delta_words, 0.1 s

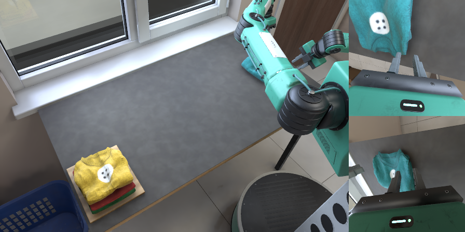R 582 835 1015, -27 88 40, 51 48 -71, 30. L 458 832 1194, 15 96 -22, -45 26 85, 30. Base. Camera 921, 1 77 64, 100 -2 0

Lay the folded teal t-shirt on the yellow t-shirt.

R up 3 tipnear 1 L up 3 tipaway 0 B500500500
